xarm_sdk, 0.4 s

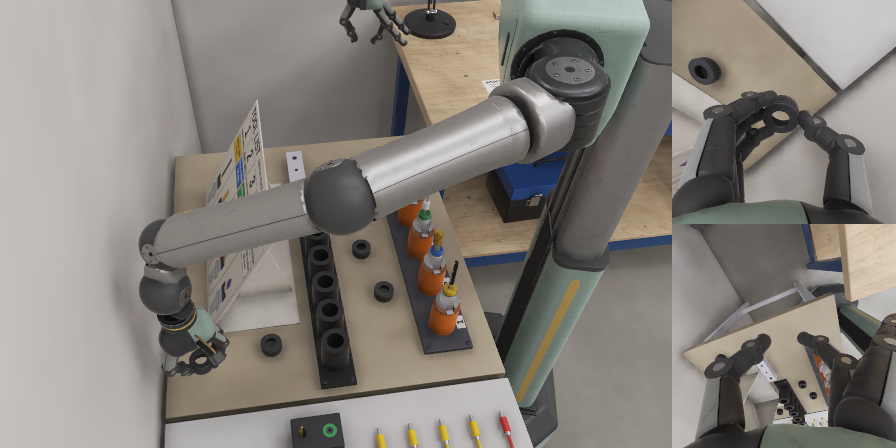R 416 -369 1135, 0 1 -100, -100 1 0, 30, tips 0 -25 145, 23 103 129, 0 23 147, -23 99 133. L 610 466 960, -4 -6 -100, 61 79 -7, 35, tips 0 23 144, 23 -16 145, 0 -29 147, -23 -17 145. Base. Camera 289 984 1951, 9 -66 -74, -99 -15 1
right.set_servo_cartesian([415.6, -368.6, 1134.9, 179.8, 0.3, -90.5])
right.set_gripper_position(203)
right.move_thumb(0.0, -24.5, 145.3)
right.move_index(23.0, 102.8, 129.1)
right.move_middle(0.0, 23.3, 146.9)
right.move_ring(-23.0, 98.8, 132.5)
left.set_servo_cartesian([610.3, 466.4, 959.8, -176.0, 0.0, 142.5])
left.set_gripper_position(233)
left.move_thumb(0.0, 23.3, 143.9)
left.move_index(23.0, -16.3, 144.6)
left.move_middle(0.0, -28.9, 147.5)
left.move_ring(-23.0, -17.3, 145.2)
base.move(0.0, 0.0, 0.0)

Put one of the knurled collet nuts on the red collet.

right.set_servo_cartesian([416.4, -368.8, 1134.6, 179.7, 0.3, -90.5])
right.set_gripper_position(199)
right.move_thumb(0.0, -24.4, 145.4)
right.move_index(23.0, 102.2, 129.5)
right.move_middle(0.0, 22.9, 146.4)
right.move_ring(-23.0, 102.5, 128.9)
left.set_servo_cartesian([604.8, 451.2, 1032.8, -175.9, -0.1, 144.0])
left.set_gripper_position(132)
left.move_thumb(0.0, 5.0, 137.2)
left.move_index(23.0, -12.7, 143.5)
left.move_middle(0.0, -6.1, 141.2)
left.move_ring(-23.0, -11.4, 143.6)
base.move(-0.2, 0.1, 0.0)
